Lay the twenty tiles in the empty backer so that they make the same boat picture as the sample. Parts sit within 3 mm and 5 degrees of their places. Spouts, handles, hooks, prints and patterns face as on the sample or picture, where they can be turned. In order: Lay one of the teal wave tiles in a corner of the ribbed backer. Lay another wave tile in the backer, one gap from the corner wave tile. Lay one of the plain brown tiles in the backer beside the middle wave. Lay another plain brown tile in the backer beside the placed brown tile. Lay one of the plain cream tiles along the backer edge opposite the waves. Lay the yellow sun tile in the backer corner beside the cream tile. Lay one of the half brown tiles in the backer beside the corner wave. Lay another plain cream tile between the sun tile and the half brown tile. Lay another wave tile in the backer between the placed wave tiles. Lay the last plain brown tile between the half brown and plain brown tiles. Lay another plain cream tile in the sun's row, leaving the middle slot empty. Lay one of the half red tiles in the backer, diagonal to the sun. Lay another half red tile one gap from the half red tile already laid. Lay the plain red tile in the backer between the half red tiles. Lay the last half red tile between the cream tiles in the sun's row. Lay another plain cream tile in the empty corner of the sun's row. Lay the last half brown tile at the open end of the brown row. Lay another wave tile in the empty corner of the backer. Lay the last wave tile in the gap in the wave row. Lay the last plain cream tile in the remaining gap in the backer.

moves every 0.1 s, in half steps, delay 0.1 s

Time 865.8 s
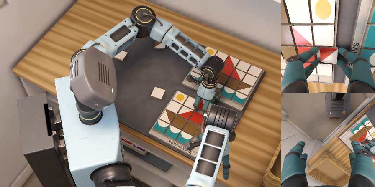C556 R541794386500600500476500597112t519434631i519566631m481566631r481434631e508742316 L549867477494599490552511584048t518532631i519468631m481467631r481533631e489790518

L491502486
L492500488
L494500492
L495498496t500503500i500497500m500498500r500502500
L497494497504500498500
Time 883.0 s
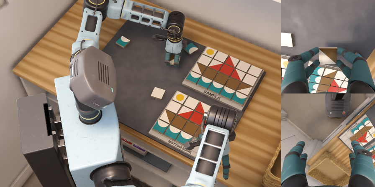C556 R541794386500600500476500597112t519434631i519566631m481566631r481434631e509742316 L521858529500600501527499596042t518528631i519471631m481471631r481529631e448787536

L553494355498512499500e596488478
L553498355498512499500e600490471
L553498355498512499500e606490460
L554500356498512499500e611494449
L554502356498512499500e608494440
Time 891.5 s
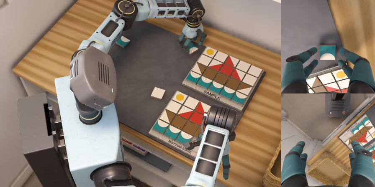C556 R541794386500600500476500597112t519434631i519566631m481566631r481434631e508742316 L542866555500600500582500558053t518534631i519466631m481465631r481534631e472791529

L498526496500498500500
L498530496
L500524497
L498516499
L498510499t500495500i500505500m500505500r500495500
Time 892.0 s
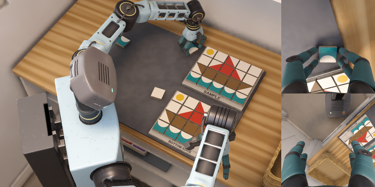C556 R541794386500600500476500597112t519434631i519566631m481566631r481434631e508742316 L542871555500600500581500558053t518534631i519466631m481465631r481534631e473793529

hold
Li500505500m500505500
Lt500496500i500505500m500505500r500495500
Lt500501500i500501500m500505500r500495500
Lt500500501m500501500r500498500
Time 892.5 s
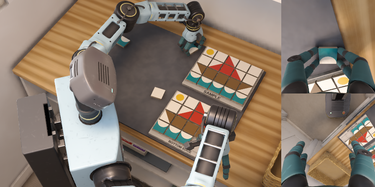C556 R541794386500600500476500597112t519434631i519566631m481566631r481434631e508742316 L542872555500600500581500558045t518530631i519469631m481469631r481531631e474793529

Lt500495500i500508499m500508499r500493499
Lt500489498i500516497m500516497r500485497
Lt500486496i500521494m500521494r500479494
hold
L498500499t500488497
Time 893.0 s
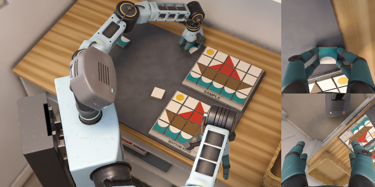C556 R541794386500600500476500597112t519434631i519566631m481566631r481434631e508742316 L542872555500600500581500558041t518528630i519471631m481471631r481528631e474793529

L498494499
L498484499500504500500
L499466486500518500500
L499452470500540500500
L501450438500578500500
L505454406500610500500
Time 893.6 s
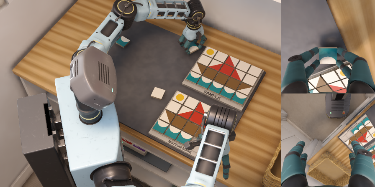C556 R541794386500600500476500597112t519434631i519566631m481566631r481434631e508742316 L542867553500600500587500550041t518528630i519471631m481471631r481528631e472791530

L507464373500630500500
Re498500499 L506470354500638500500e495478503
L508476342500640500500
L506482338499642502500
L507488336499642502500
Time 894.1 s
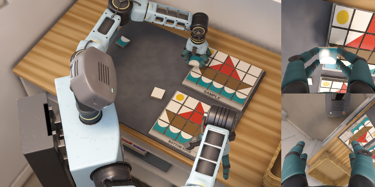C556 R541794386500600500476500597112t519434631i519566631m481566631r481434631e508742316 L544858524500600501588500453041t518528630i519471631m481471631r481528631e469787531

L507492336499642502500
L506494335499642502500e556490469
L506496335499640502500
L506498335499640502500
L507502334499642502500
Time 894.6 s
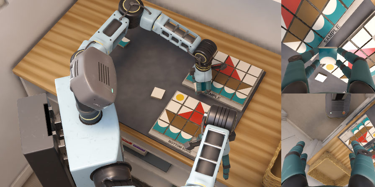C556 R541794386500600500476500597112t519434631i519566631m481566631r481434631e508742316 L545856493500600501513501401041t518528630i519471631m481471631r481528631e479785526

L509504335497642500500
L506506335497642500500
L507508336499640502500
L506510338499640502500e576506401
L507512349499640502500e567506399
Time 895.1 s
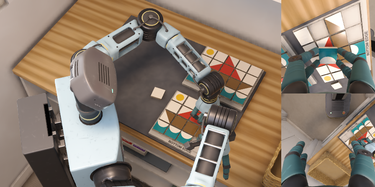C556 R541794386500600500476500597112t519434631i519566631m481566631r481434631e508742316 L548857458500600501420501440041t518528630i519471631m481471631r481528631e496786511

L504514365497638500500
L503518391497626500500
L501520416498608499500
L501526450498578499500
L500528476498548499500
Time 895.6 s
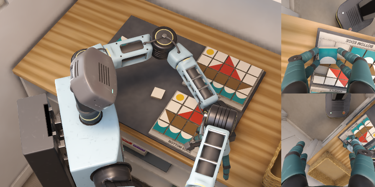C556 R541794385500600500476500597112t519434631i519566631m481566631r481434631e508742316 L549860430500600501405499532041t518528630i519471631m481471631r481528631e507789492

L500524494498524499500
L498516499
hold
L497504500
hold
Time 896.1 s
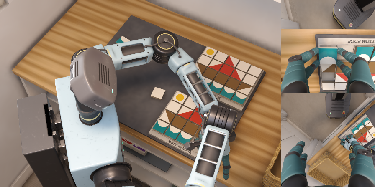C556 R541794385500600500476500597112t519434631i519566631m481566631r481434631e508742316 L549864427500600500415500553041t518528630i519471631m481471631r481528631e508791489

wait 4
L499502502
hold
hold
L497508503
L499516504
L497520503
L497520503
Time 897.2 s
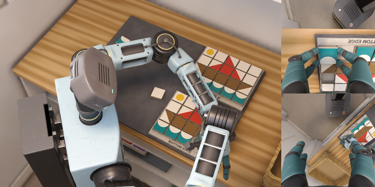C556 R541794385500600500476500597112t519434631i519566631m481566631r481434631e508742316 L549865428500600500415500552041t518528630i519471631m481471631r481528631e508792489

L497514500
L499510502t500491498i500515496m500515496r500485496
Lt500497499i500505499m500505499r500495499
L499504502t500501500i500499500m500499500r500501500
Lt500503500i500497500m500497500r500503500
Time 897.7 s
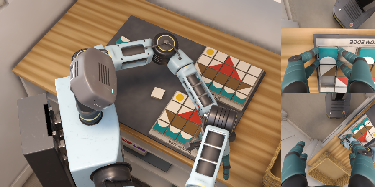C556 R541794385500600500476500597112t519434631i519566631m481566631r481434631e508742316 L549868428500600500415500552042t518529630i519470631m481470631r481529631e508793489

Lt500505500i500496500m500496500r500505500
L497502500r500504500
Lt500502500m500497500
Lr500502500
Lt500501500i500499500
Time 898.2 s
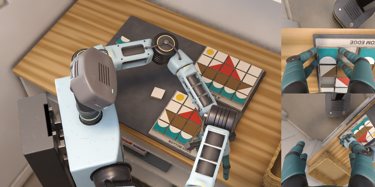C556 R541794385500600500476500597112t519434631i519566631m481566631r481434631e508742316 L549868428500600500415500552051t518534630i519466631m481466631r481533631e508793489

hold
L499498502
L499490502
L497482503
L488474516500494500500
L477470536500488500500
L459470565500478500500
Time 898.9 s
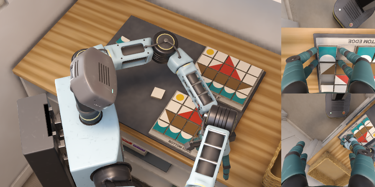C556 R541794385500600500476500597112t519434631i519566631m481566631r481434631e508742316 L549866428500600500415500552053t518535630i519466631m481465631r481534631e508792490

L444476592500470500500
L430484617500464500500
L421488633500460503500
L413492642500460503500e393478619
L411492645500460503500
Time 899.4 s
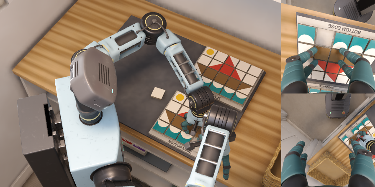C556 R541794385500600500476500597112t519434631i519566631m481566631r481434631e508742316 L537861448501600500405501532053t518535630i519466631m481465631r481534631e496787511

L411494645502460501500
L412496643500458503500
L412500643500458503500
L411500645500460503500
L411500645503460503500
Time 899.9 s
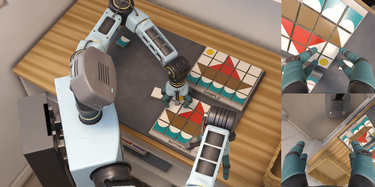C556 R541794386500600500476500597112t519434631i519566631m481566631r481434631e508742316 L519859479501600499400501502053t518535630i519466631m481465631r481534631e466786532

L411502645503460503500
L409502644503460503500
L411504645502460501500
L411504645502458501500e360518465
L411504645502458501500e381518460
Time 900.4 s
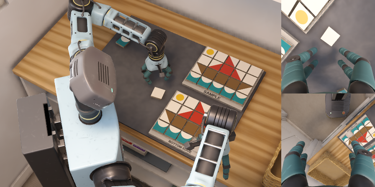C556 R541794386500600500476500597112t519434631i519566631m481566631r481434631e508742316 L501859510501600499404501473053t518535630i519466631m481465631r481534631e429789535

L411506645502460501500e401516458
L411508645502460501500e421516460
L411508645503460503500e441508467
L412510643503460503500e459508474
L417512635503460503500e475506483
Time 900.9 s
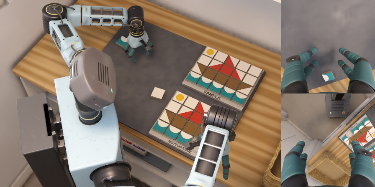C556 R541794386500600500476500597112t519434631i519566631m481566631r481434631e508742316 L482859541501600499416500446053t518535630i519466631m481465631r481534631e408792526

L424514620502460501500e487504491
L439516598502464501500e497504497
L453518575502468501500
L471522549503476500500
L485526524
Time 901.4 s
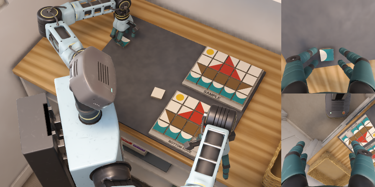C556 R540794386500600500476500597112t519434631i519566631m481566631r481434631e508742316 L468862565500600499434499425053t518535630i519466631m481465631r481534631e405793524

L493524508
L497518500502498501500
hold
hold
L500502500
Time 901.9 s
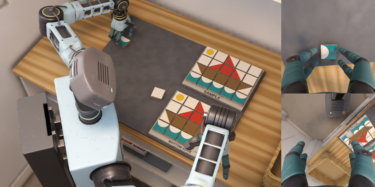C556 R541794386500600500476500597112t519434631i519566631m481566631r481434631e508742316 L466866568500600500439500421053t518535630i519466631m481465631r481534631e406793525

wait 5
L500500497
hold
L500502497
hold
hold
hold
L498512496
L497524495
L497528495500502500500
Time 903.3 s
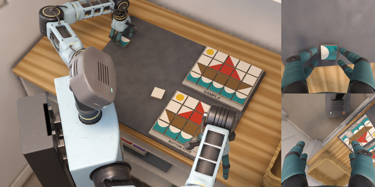C556 R541794386500600500476500597112t519434631i519566631m481566631r481434631e508742316 L466867568500600500439500421053t518535630i519466631m481465631r481534631e406793525

L498524496
L500516497
L498512499t500495500i500505500m500505500r500495500
hold
Li500505500m500505500
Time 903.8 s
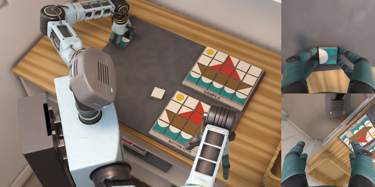C556 R541794386500600500476500597112t519434631i519566631m481566631r481434631e508742316 L466871568500600500438500421053t518535630i519466631m481465631r481534631e407793526

Lt500496501i500505500m500505500r500495500
Lt500496501i500505500m500505500
Lt500501500i500499500m500505500r500496500
Lt500497499i500505499m500505499r500496499
Lt500492498i500514497m500513497r500488497
Lt500487497i500521495m500520495r500480495
Lt500487497i500521495m500521495r500480495
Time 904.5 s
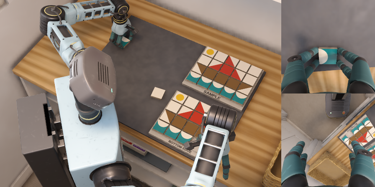C556 R541794386500600500476500597112t519434631i519566631m481566631r481434631e508742316 L466872568500600500438500421044t518529631i519469631m481469631r481529631e407793526

hold
L498502499
L498500499
L498494499
L500484497
L505468486
L512456471e487506491
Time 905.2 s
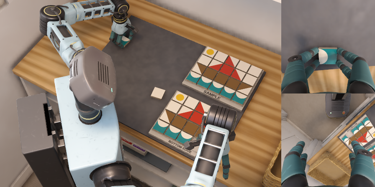C556 R541794386500600500476500597112t519434631i519566631m481566631r481434631e508742316 L466870568500600500438500421041t518528630i519470631m481470631r481528631e406793525

L527454444500498500500
L543458418
L556466390500496500500
L565472371e510498506
L570478362500496500500e522502514
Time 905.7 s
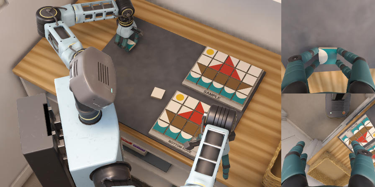C556 R540794386500600500476500597112t519434631i519566631m481566631r481434631e508742316 L474861552500600501439500420041t518528630i519470631m481470631r481528631e404792524

L571484358e538500523
L573488356498496499500e555492532
L573490356e571488538
L573494356e592488541
L571496355497498500500e612486542
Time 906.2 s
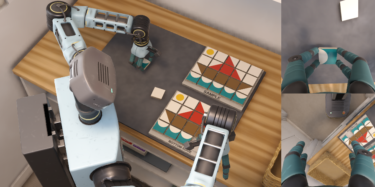C556 R540794386500600500476500597112t519434631i519566631m481566631r481434631e508742316 L490857522500600501441501419041t518528630i519470631m481470631r481528631e413791529

L572496353497496500500
L572498353
L574500355497496497500
L572500353e671476493
L571502355e674476474
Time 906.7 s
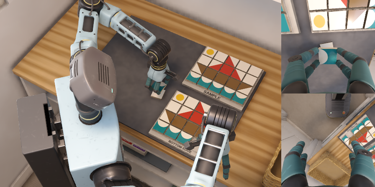C556 R541794386500600500476500597112t519434631i519566631m481566631r481434631e508742316 L504856495499600501443501418041t518528630i519470631m481470631r481528631e442788536

L571502355498498499500
L571504355497496500500
L572506353
L572508353497496497500
L571510355e627504391
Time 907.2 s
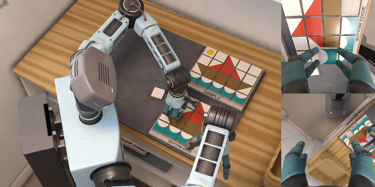C556 R541794386500600500476500597112t519434631i519566631m481566631r481434631e508742316 L521857462499600501445500416041t518528630i519470631m481470631r481528631e479784526

L566512364497496497500
L558514378
L546516402
L535520424498498499500
L521524455
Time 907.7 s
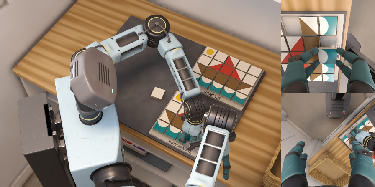C556 R541794385500600500476500597112t519434631i519566631m481566631r481434631e508742316 L534860436499600501447500415041t518528630i519470631m481470631r481528631e501787504

L510526477
L502524491
L501518498
hold
hold
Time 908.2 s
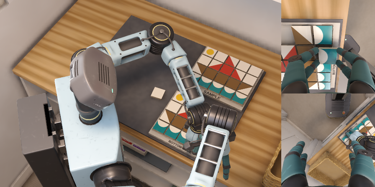C556 R541794385500600500476500597112t519434631i519566631m481566631r481434631e508742316 L537864432500600500447500415041t518528630i519470631m481470631r481528631e504790498

L497502500
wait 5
L497500503
hold
hold
hold
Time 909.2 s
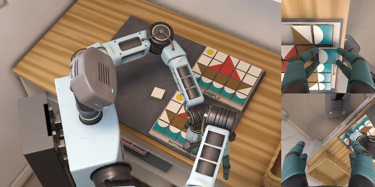C556 R541794385500600500476500597112t519434631i519566631m481566631r481434631e508742316 L536864432500600500447500415041t518528630i519470631m481470631r481528631e504790498

L498510499
L498516499
L498518499
L498514499
L498510499
L497508500t500491498i500516496m500515496r500485496
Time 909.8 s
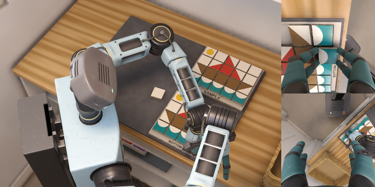C556 R541794385500600500476500597112t519434631i519566631m481566631r481434631e508742316 L536867432500600500447500415041t518528630i519470631m481470631r481528631e505791498

Lt500497499i500505499m500505499r500495499
Lt500501500i500499500m500499500r500501500
Lt500503500i500497500m500497500r500503500
Li500497500r500503500
Lt500502500
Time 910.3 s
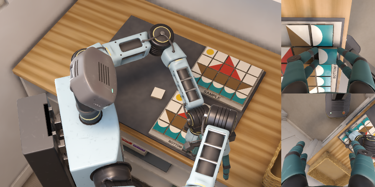C556 R541794385500600500476500597112t519434631i519566631m481566631r481434631e508742316 L536868432500600500447500415046t518530630i519468631m481468631r481530631e505791498

L500500500501500498500i500499500r500502500
L500500500507500495500t500501500
L500498500512500492500t500501500
L499498502515500489500
L499498504518500489500
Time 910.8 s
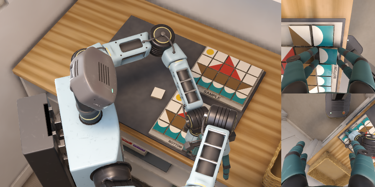C556 R541794385500600500476500597112t519434631i519566631m481566631r481434631e508742316 L537867432503600504447505415049t518532630i519467631m481467631r481532631e505791496

L502500507514500491500
L505500512510500495500
L507500514
L505500512
hold
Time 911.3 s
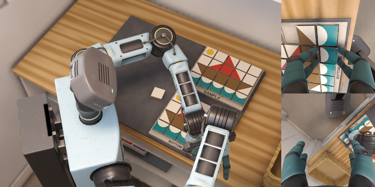C556 R541794385500600500476500597112t519434631i519566631m481566631r481434631e508742316 L538867434507599512448514416049t518532630i519467631m481467631r481533631e506789494

L500500506t500503500i500498500m500498500r500503500
L500494503497500500500
L499486504493500502500r500502500
L491476516490498505500
L480468533489496506500
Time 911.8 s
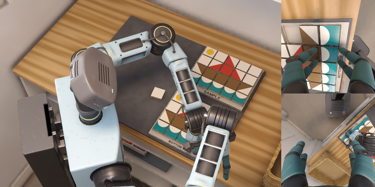C556 R541794385500600500476500597112t519434631i519566631m481566631r481434631e508742316 L538865435507599510448512416054t518535630i519465631m481466631r481535631e506788496

L466470560489494506500
L451476587489494506500
L437486612491492508500
L426492627491492508500e392484615
Re502502501 L423496634493492505500e374488608
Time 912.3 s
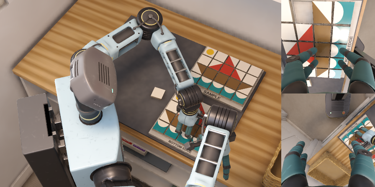C556 R541794385500600500476500597112t519434631i519566631m481566631r481434631e508742316 L531860448502600503451504413054t518535630i519465631m481465631r481535631e495786512

L420498637497492503500
L418504636500490503500
L420506634502490501500
L426512624502490501500
L434516612502492501500
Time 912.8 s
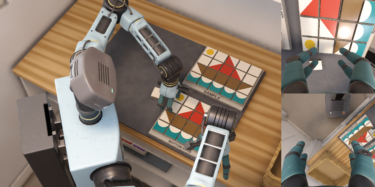C556 R541794386500600500476500597112t519434631i519566631m481566631r481434631e509743316 L513859480501600499457500410054t518535630i519465631m481465631r481535631e465785533

L446520589503492503500
L459524568503494503500
L474528541
L486530519502498501500
L495524506
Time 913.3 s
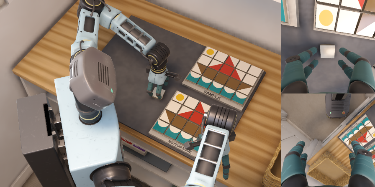C556 R541794386500600500476500597112t519434631i519566631m481566631r481434631e509743316 L504864496500600500461500408054t518535630i519465631m481465631r481535631e442788536

L499516502
L498510499
hold
hold
hold
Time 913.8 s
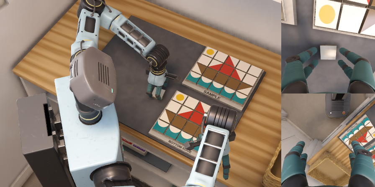C556 R541794386500600500476500597112t519434631i519566631m481566631r481434631e509743316 L503867496500600500462500408054t518535630i519465631m481465631r481535631e442789536

L498514499
L500524497
L500528497
L498524499
L498518499
Lt500495500i500505500m500505500r500495500
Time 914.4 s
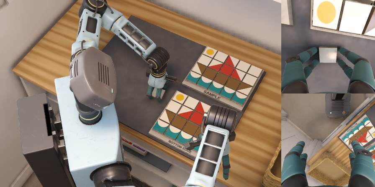C556 R541794386500600500476500597112t519434631i519566631m481566631r481434631e509743316 L503871496500600500462500408054t518535630i519465631m481465631r481535631e444790536

L498506499
Li500505500m500505500r500495500
Lt500496500i500505500m500505500r500495500
Lt500496500i500505500m500505500
Lt500501500i500500501m500501500r500495500
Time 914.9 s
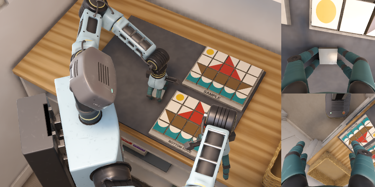C556 R541794385500600500476500597112t519434631i519566631m481566631r481434631e509743316 L503872496500600500462500408045t518530631i519469631m481469631r481532631e444790536

Lt500498500i500504499m500504499r500497499
Lt500493499i500512498m500512498r500489498
Lt500487497i500519495m500519495r500482495
Lt500487497i500521494m500521494r500480495
hold
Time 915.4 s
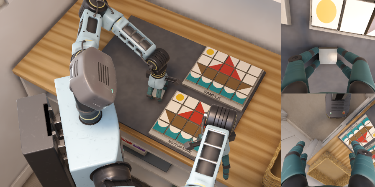C556 R541794386500600500476500597112t519434631i519566631m481566631r481434631e509743316 L503872496500600500462500408042t518528630i519471631m481471631r481529631e444790536

hold
L498500499
L498494499
L500484497500498500500
L505468494500490500500
L515454486500480500500
L539446468500464500500e545482500
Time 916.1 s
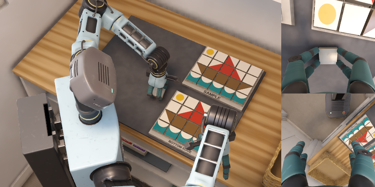C556 R541794386500600500476500597112t519434631i519566631m481566631r481434631e509743316 L504868496500600500465500406041t518528630i519471631m481471631r481529631e444790536

L563448449500450500500e583476490
L589458432500440500500e622474479
L605468419500436500500e639474465
L613476410498436499500
L617482406500436497500
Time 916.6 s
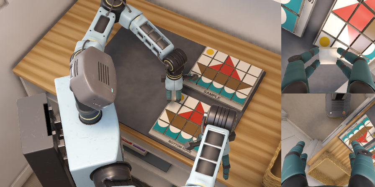C556 R541794386500600500476500597112t519434631i519566631m481566631r481434631e509742316 L518859485499600500498500400041t518528630i519471631m481471631r481529631e462785533

L618490404500436497500
L618496404500436497500
L618502404500434497500
L617506406500434497500
L608510413500434497500
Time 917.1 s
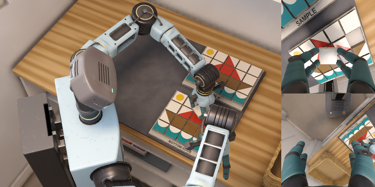C556 R541794386500600500476500597112t519434631i519566631m481566631r481434631e509742316 L544857465499600501545501411041t518528630i519471631m481472631r481529631e491784517

L597516423500436497500
L577522440498442496500
L558526455498450496500
L532528475500464497500
L514528491500478497500
